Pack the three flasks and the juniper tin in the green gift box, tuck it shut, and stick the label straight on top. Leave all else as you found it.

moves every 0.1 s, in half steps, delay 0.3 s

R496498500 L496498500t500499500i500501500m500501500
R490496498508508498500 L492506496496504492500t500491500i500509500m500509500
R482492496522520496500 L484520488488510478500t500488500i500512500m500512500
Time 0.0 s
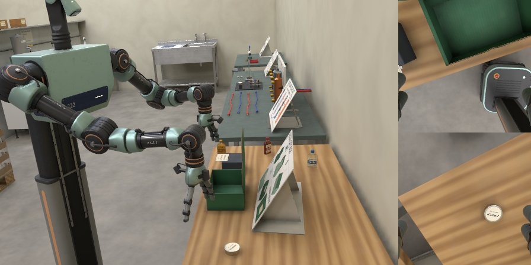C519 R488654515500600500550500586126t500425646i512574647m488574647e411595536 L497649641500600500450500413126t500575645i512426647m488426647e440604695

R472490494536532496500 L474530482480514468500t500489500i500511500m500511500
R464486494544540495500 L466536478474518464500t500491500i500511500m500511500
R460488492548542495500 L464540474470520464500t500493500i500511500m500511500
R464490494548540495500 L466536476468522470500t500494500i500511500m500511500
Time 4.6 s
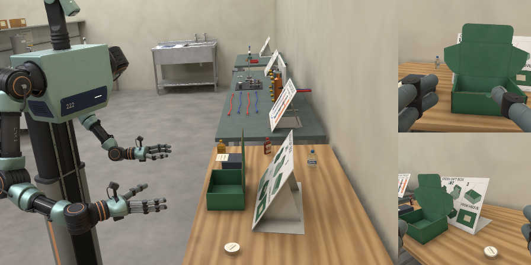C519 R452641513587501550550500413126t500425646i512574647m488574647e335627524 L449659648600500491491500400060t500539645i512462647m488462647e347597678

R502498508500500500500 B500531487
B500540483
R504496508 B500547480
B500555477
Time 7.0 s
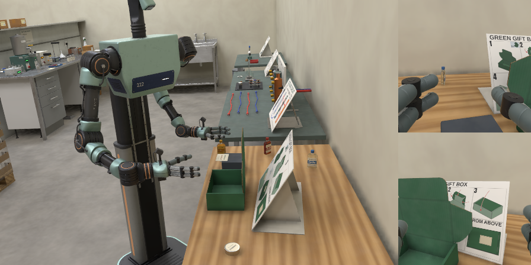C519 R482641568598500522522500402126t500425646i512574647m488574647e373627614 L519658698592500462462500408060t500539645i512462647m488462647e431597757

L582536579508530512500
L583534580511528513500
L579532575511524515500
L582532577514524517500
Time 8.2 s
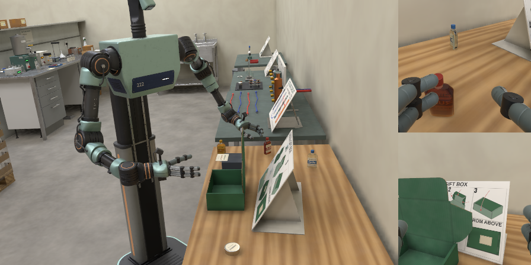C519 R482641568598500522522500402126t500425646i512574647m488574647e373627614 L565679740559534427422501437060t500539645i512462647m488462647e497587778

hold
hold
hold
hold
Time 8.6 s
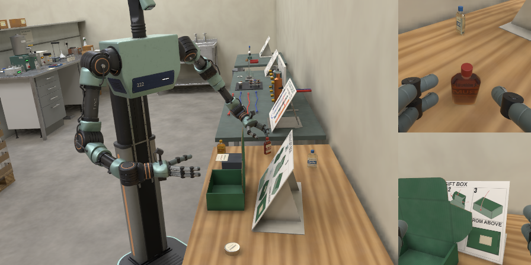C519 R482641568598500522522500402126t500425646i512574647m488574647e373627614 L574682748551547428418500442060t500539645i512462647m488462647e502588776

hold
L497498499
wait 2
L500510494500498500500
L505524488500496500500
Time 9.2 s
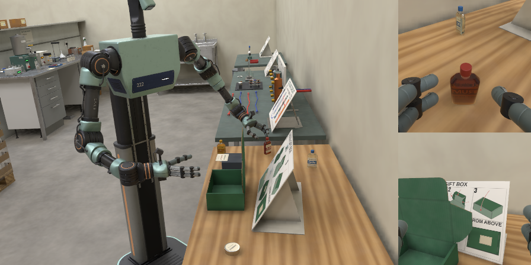C519 R482641568598500522522500402126t500425646i512574647m488574647e373627614 L573682748552547428419500442060t500539645i512462647m488462647e502588777

L509538482500494500500
L513548477503494501500
L514542472503496501500
L517530474500496500500
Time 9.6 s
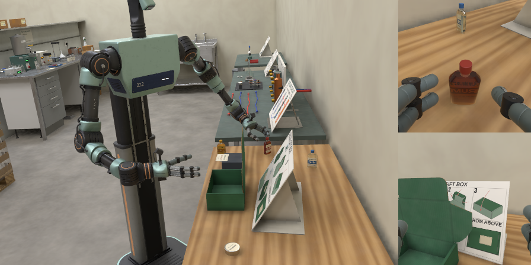C519 R482641568598500522522500402126t500425646i512574647m488574647e373627614 L574686746553547429420500440060t500539645i512462647m488462647e501591775

L514518479500498500500
L510510484
L504504494
L499500498
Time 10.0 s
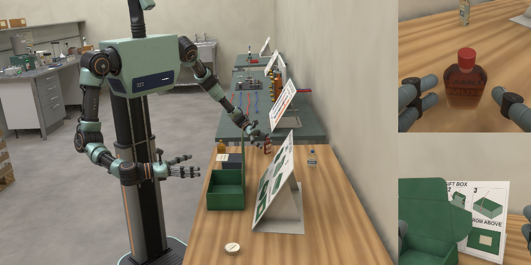C519 R482641568598500522522500402126t500425646i512574647m488574647e373627614 L578694740555547431422500438060t500539645i512462647m488462647e501602767

hold
hold
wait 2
L501496502
hold
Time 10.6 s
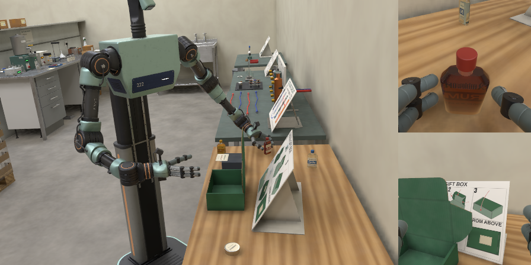C519 R482641568598500522522500402126t500425646i512574647m488574647e373627614 L579695739555547431422500438060t500539645i512462647m488462647e502604764

hold
L498498501
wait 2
Lt500492500i500509500m500509500
Lt500488500i500512500m500512500
Lt500498500i500502500m500502500
Lt500493499i500506499m500506499
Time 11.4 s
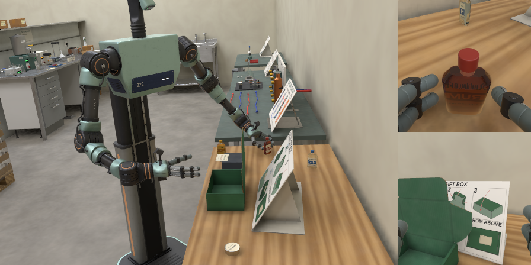C519 R482641568598500522522500402126t500425646i512574647m488574647e373627614 L579695739555547431422500438060t500539645i512462647m488462647e502604764

Lt500489497i500508498m500508498
Lt500482496i500513497m500514497
Lt500485496m500512497
Lt500484496i500512497m500513497
Lt500485496
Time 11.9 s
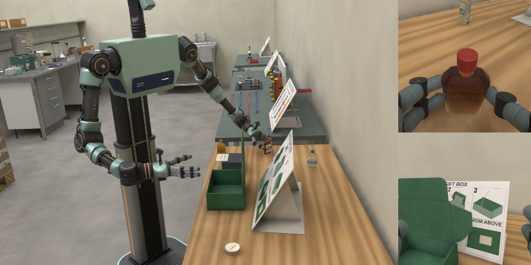C519 R482641568598500522522500402126t500425646i512574647m488574647e373627614 L579695739555547431422500438043t500531645i512471646m488471647e502604764

hold
L498488501i500512497
L498474501
L489458487499502496500
L473444462498506492500
L456442436497508490500
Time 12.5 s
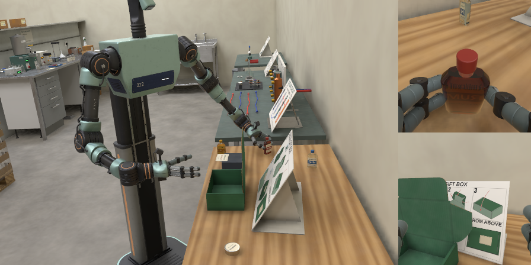C519 R482641568598500522522500402126t500425646i512574647m488574647e373627614 L579695739555547431422500438042t500530645i512471646m488471646e502603765

L441448416496510489500
L434456406498510488500
L432460400499512490500
L430462401499512492500
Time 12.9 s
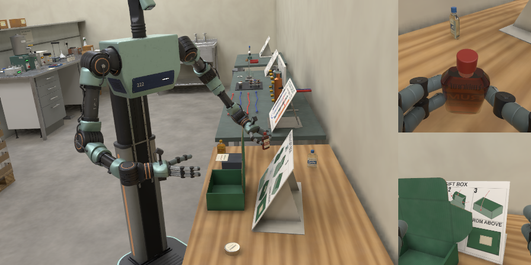C519 R482641568598500522522500402126t500425646i512574647m488574647e374627614 L574684731554544429420503440042t500530645i512471646m488471646e500591775

L427464404501512491500
L426466408504514492500
L426464408505518496500
L426466413508520498500
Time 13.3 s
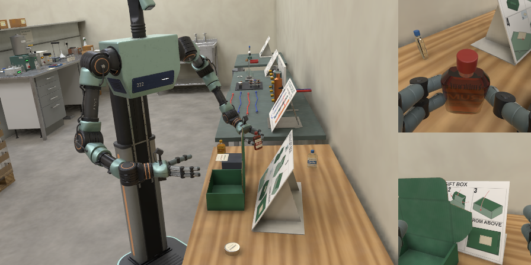C519 R482641568598500522522500402126t500425646i512574647m488574647e374627614 L560676710552540425416508447042t500530645i512471646m488471646e497584780

L421466412508522499500
L420466416509524501500
L417466420511528503500
L413464421514532504500
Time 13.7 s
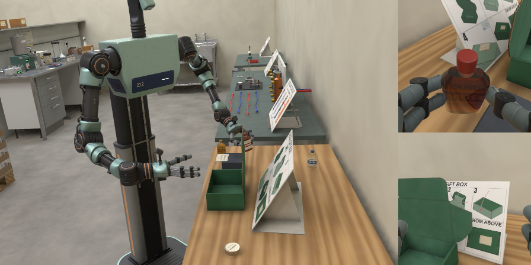C519 R482641568598500522522500402126t500425646i512574647m488574647e373627614 L544669690544542421411514457042t500530645i512471646m488471646e493584781

L412460423514534506500
L413458427513538508500
L412454430510540511500
L411452434508544512500
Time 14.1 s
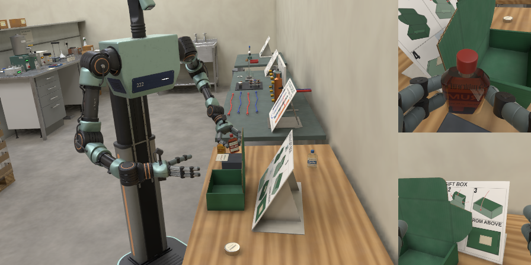C519 R482641568598500522522500402126t500425646i512574647m488574647e373627614 L528663674530548418405515474042t500530645i512471646m488471646e486588780

L410450437506548513500
L421454446504544513500
L440464458502534512500
L463476476501524510500
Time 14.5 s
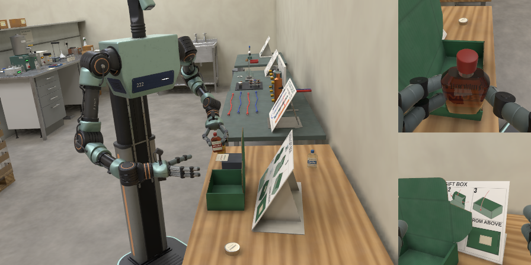C519 R482641568598500522522500402126t500425646i512574647m488574647e373627614 L508654658504556418401510502042t500530645i512471646m488471646e478598775

L484490490
hold
hold
hold
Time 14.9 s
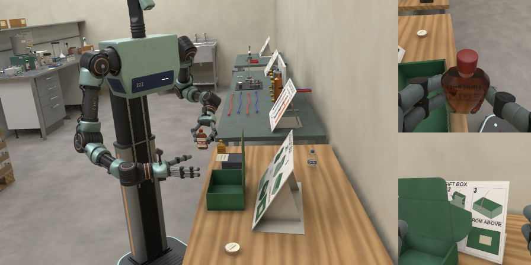C519 R482641568598500522522500402126t500425646i512574647m488574647e373627614 L491645647474557422405501532042t500530645i512471646m488471646e469611762

hold
hold
L501502502
hold
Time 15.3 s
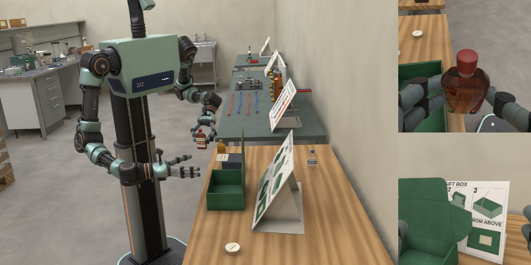C519 R482641568598500522522500402126t500425646i512574647m488574647e373627614 L491645646473557423406500533042t500530645i512471646m488471646e469611761

hold
hold
B501498499
L498498501 B505491496
B509480492
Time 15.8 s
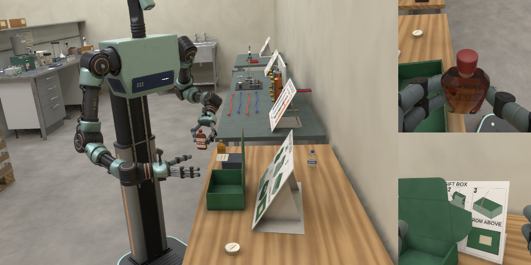C519 R482641568598500522522500402126t500425646i512574647m488574647e373627614 L491645646473557423406500533042t500530645i512471646m488471646e469611761

B514468487
B518458484
B522450481
B524445479
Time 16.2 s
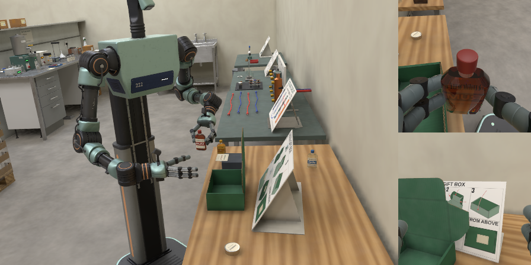C519 R480640565598501521521500402126t500425646i512574647m488574647e371627611 L490645643472557423406500534042t500530645i512471646m488471646e468611757

B525442478
B525442477
B525442477
B524446479
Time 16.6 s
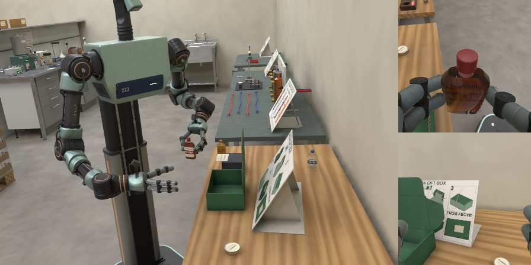C519 R463641539599500515515500401126t500425646i512574647m488574647e357627593 L477645617467557425408500540042t500530645i512471646m488471646e462612733

B522450481
B519457483
B514466486
B511475490
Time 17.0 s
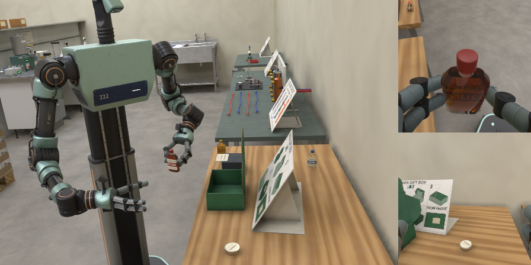C519 R441641512600500508508500400126t500425646i512574647m488574647e340627572 L461645588462558427411500546042t500530645i512471646m488471646e455611705

B506487495
hold
hold
hold
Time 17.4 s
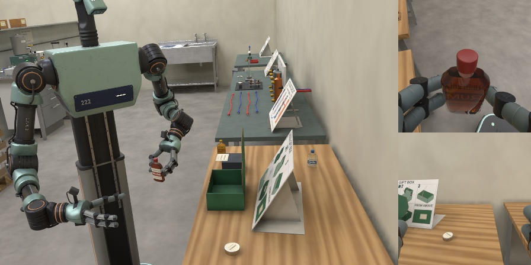C519 R426641495600500504504500400126t500425646i512574647m488574647e328627560 L449645570460558429413500550042t500530645i512471646m488471646e449611688

hold
hold
hold
hold
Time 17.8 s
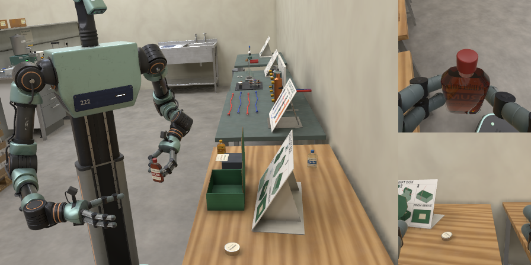C519 R427641495600500504504500400126t500425646i512574647m488574647e328627560 L450645570459557429413500550042t500530645i512471646m488471646e448611687

hold
hold
L516508517510502501500
L532518530522504502500
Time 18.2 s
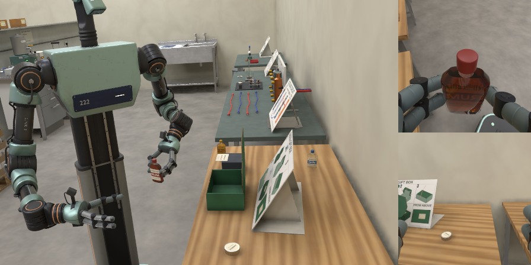C519 R426641494600500504504500400126t500425646i512574647m488574647e328627559 L449645570459558429413500550042t500530645i512471646m488471646e448611687

L553526544538504498500
L567532557548500492500
L573532563551494486500
L571532568552490483500
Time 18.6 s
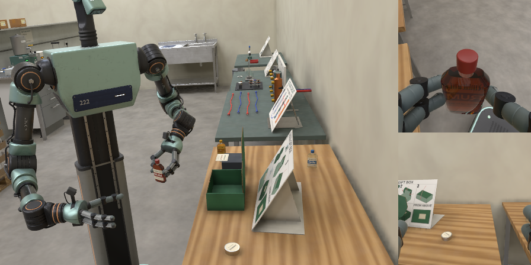C519 R426641495600500504504500400126t500425646i512574647m488574647e328627559 L452648573458562434414495551042t500530645i512471646m488471646e459609689

L568530568550486482500
L568528570549486481500
L568526570545484482500
L569526569543482483500
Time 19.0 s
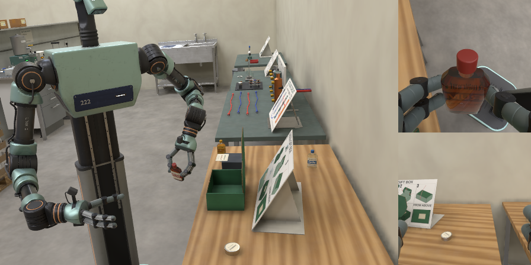C519 R427641495600500504504500400126t500425646i512574647m488574647e328627559 L468656587465586462412484544042t500530645i512471646m488471646e483598688

L569526572542482484500
L568526575541482483500
L566526571539482484500
L567526573539480484500
